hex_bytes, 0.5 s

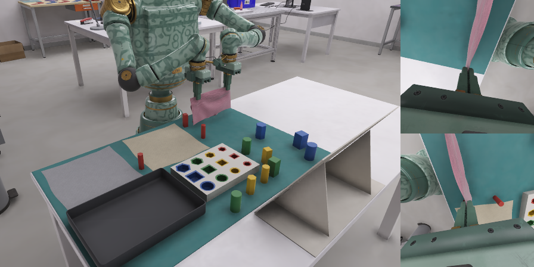R -7 482 1169, 0 100 -1, 67 -1 -75, 2. L 125 483 1286, -1 100 0, -67 0 75, 2. Base. Camera 1367, 1 49 87, 100 -1 0

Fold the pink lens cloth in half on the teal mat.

7FE7F77ED800800800FFF8018097E0800800800F3A800800800
